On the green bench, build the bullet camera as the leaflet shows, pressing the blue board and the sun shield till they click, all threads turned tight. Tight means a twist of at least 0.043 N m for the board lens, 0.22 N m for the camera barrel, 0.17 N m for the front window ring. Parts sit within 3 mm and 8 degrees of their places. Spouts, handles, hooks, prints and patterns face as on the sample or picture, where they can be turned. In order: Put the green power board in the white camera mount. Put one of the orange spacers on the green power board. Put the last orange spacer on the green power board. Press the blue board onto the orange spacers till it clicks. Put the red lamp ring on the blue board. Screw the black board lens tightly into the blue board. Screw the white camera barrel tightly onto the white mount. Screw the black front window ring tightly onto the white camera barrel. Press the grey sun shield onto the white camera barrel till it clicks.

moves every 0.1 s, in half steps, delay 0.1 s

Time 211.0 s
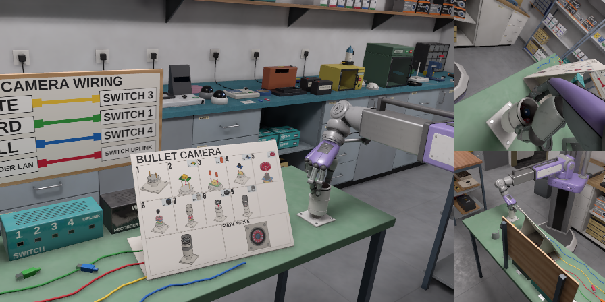C520 R580625523500600500436500423049t515514622i524578623m506578623r492529570l484531560e607573524

R502500501502624501500r500500496l500500498
R502502501502624501500
R503502503502622501500m500489498r500500497
R503502503503620500500
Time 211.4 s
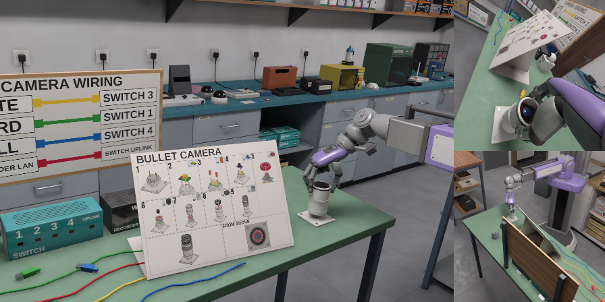C520 R580625523500600499400500504049t516514622i524578623m506578623r492529566l483531557e619573507

R503502503503620500500
R504502501503620500500
R504502501501620498500
R503502500501616498500
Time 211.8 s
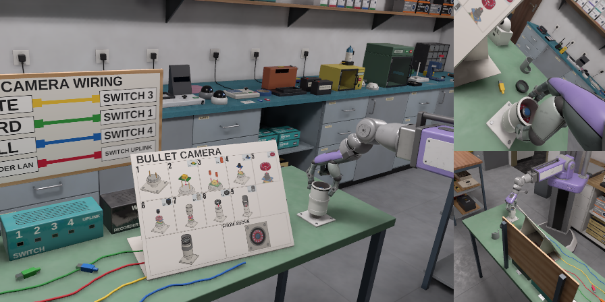C520 R580626523499600499434500575049t516514622i524578623m506578623r492528565l483531557e617573487

R503502500503618497500
R504502501503614497500
R504502501501596496500
R504500501500570497500
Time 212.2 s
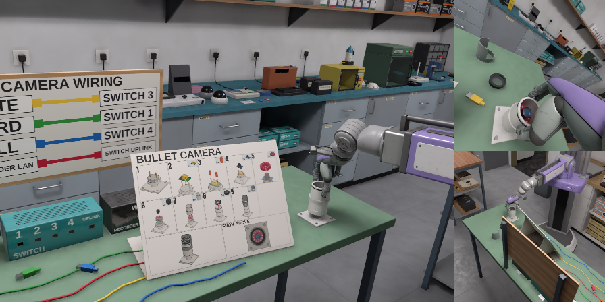C520 R580626523499600500502500600049t513514622i525578623m507578623r492528565l483531557e603573478

R504500501500540497500
Rt509518497m499487497r500501498
R510500501500506497500t512518497
Rt514519497
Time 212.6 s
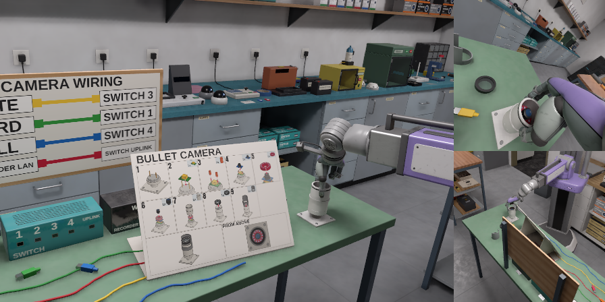C520 R580626523499600501525500597048t508514622i526576623m508579623r492529565l483531556e595573478

Rt513517497i497491499m498488497
Rt505508500i498496500m499495499r500500499
Rt499500500i499500500m500501500r500499500
Rt499500500i500501500r500499500
Rt499500500m500501500r499500500
R503500500t500500499i500501500m500501500r500501500
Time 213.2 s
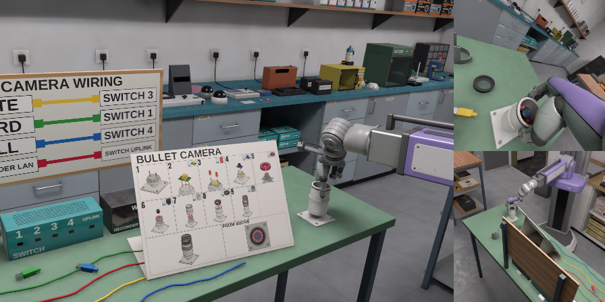C520 R580626523499600500525500597051t508512622i526578623m508580623r492528565l483531557e595573478

Rt500499499i500502500m500502500
Rt501495500i499506500m500505500r500500502l500500502
Rt504492500i499509500m499507500r499501507l500499505
Rt505496501i498507500m498505500l499501506
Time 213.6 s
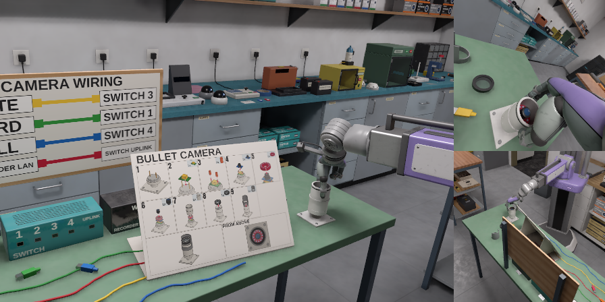C520 R581626523500600500526500597056t508510622i526581623m508582623r492529566l483531557e595574478

Rt505500500l500500507
Rt503503500i499500500r500501506l500502508
Rr500501503l500501503
Rt501501500r500501503l500501502
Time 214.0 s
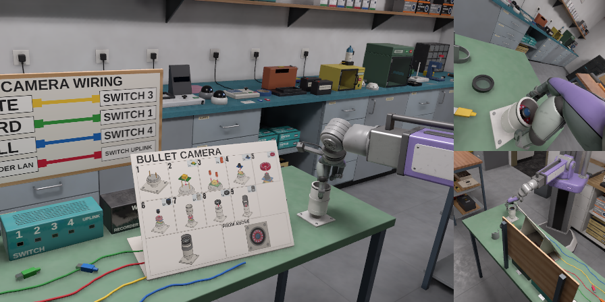C520 R581626523500600500526500597066t514506622i524588623m507587623r492530573l483531564e595574478

Rr500501502l500501502
Rl500501504
R503494500t500497500i500503500m500503500
R503478500
R497464500500496500500t500498500
R486460501502480501500
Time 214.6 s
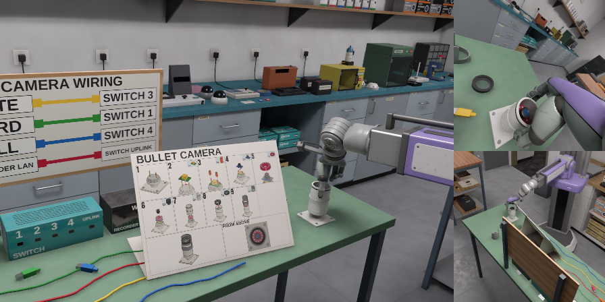C520 R581624523500600500526500597068t515506622i524589623m507589623r492532579l482532570e595573478

R472474502503462503500
R456498505503444503500
R445522509503436503500
R440534515504430501500
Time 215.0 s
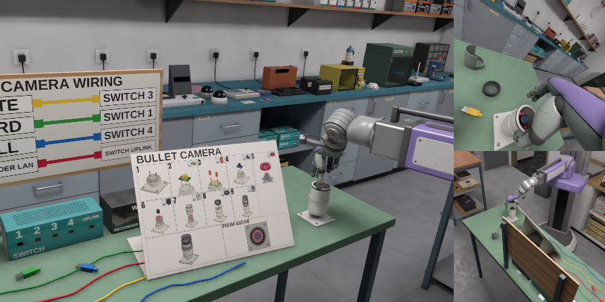C520 R576619524499600501505499600069t515505622i524590623m507590623r492532579l482532570e597569478

R439536519504428501500
R444534523503428500500
R447532528500428500500
R455528535500430500500
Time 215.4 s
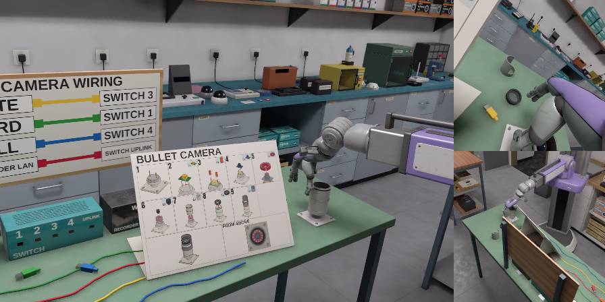C520 R564626527499600503459497591069t515505622i524590623m507590623r492532579l482532570e597575484

R460526537500430500500
R466526540498428499500
R472526542498430499500
R481526541497436500500
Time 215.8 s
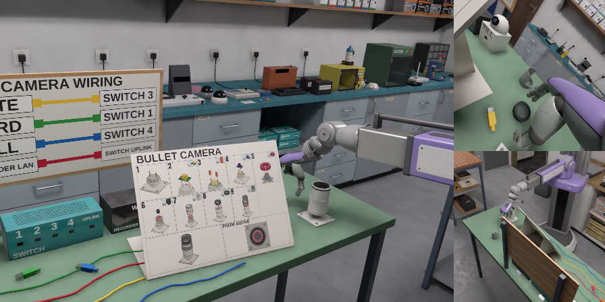C520 R556632534499600502422498563069t515505622i524590623m507590623r492532579l482532570e596579499

R487524534497448500500
R492520522497464500500
R497516513498480499500
R500508506500490500500
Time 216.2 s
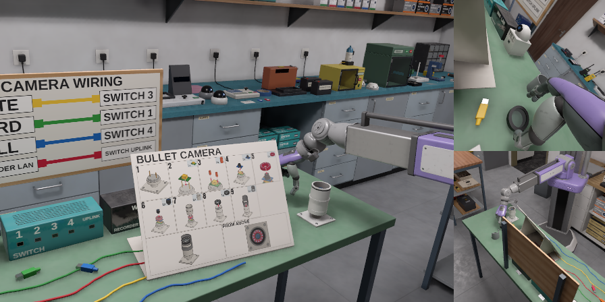C520 R552636541500600500405500532069t515505622i524590623m507590623r492532579l482532570e594583515

hold
hold
hold
R501498498
hold
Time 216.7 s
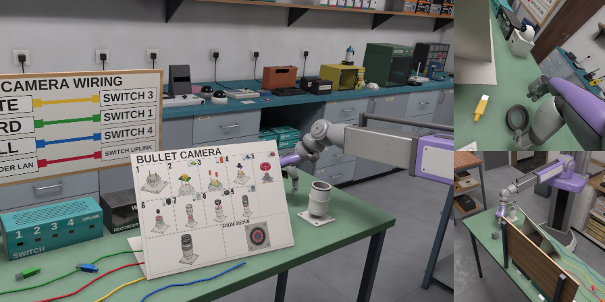C520 R552638541500600500404500528069t515505622i524590623m507590623r492532579l482532570e594584517

hold
R501510498
R501522498
R501534498
R501536498
R503532500
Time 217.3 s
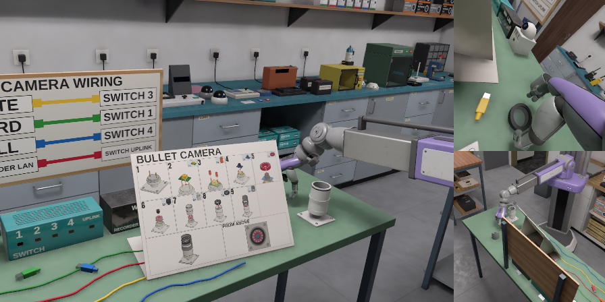C520 R552641541500600500404500528069t515505622i524590623m507590623r492532579l482532570e594587517

R503522500
R502510501
hold
hold
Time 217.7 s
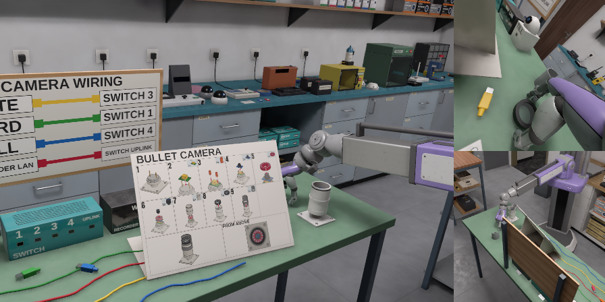C520 R553646541500600500404500528069t515505622i524590623m507590623r492532579l482532570e594591517

R501498498
hold
hold
R501498498
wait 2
Rt500503500i500498500m500497500
Rt500505500i500496500m500495500
Ri500495500
Rt500503500i500494500m500495500
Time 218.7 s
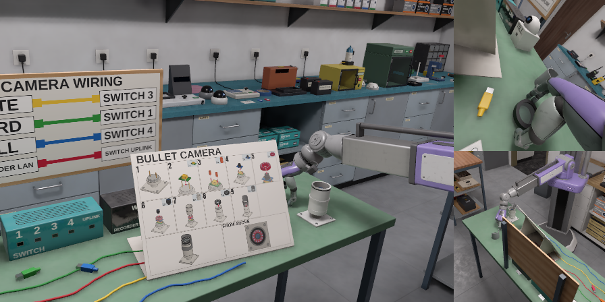C520 R552646541500600500404500528063t515509622i524587623m506586623r492532579l482532570e594591517

Rt500502500i500494500m500495500
Rt500502500i500494500m500495500
Rt500503500i500494500m500494500
Rt500503500i500494500m500494500
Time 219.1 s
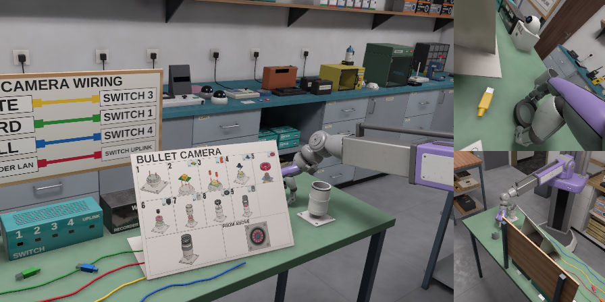C520 R552646541500600500404500528053t515512622i524579623m506580623r492532579l482532570e594591517

Rt500501500i499500500m500494500
Rt500504499i500499500m500498499
Rt501510499i500496500m500496499r500499496l500499498
Rt501516498i500492500m500493498l501499496
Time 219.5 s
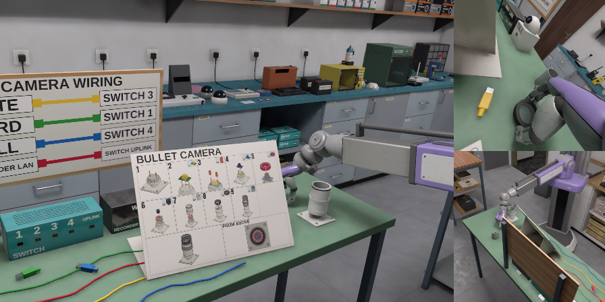C520 R552646541500600500404500528050t515513622i524578623m506578623r492532578l482532570e594591517

Rm500492498r500499496
Rt501517497i499490499m499489498r500499496l502500496
Rr500499496l501500496
Rr500499496l501499496
